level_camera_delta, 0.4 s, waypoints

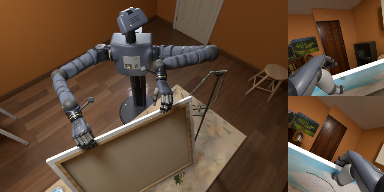R -254 705 213, 46 72 -51, 26 -66 -70, 11, tips 14 32 124, 21 57 125, 4 58 125, -13 59 122, -27 61 110. L 56 670 386, -22 75 -63, -41 52 75, 67, tips 15 -5 124, 21 -87 126, 4 -88 125, -12 -89 122, -27 -88 109. Camera 1237, -2 83 56, 100 3 0

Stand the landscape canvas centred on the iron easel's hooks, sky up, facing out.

R499499498500502498489t507534485i499486494m500494497r501493497l499493498 L489530476502497494486t500493500i500507500m500508500r500508500l500508500
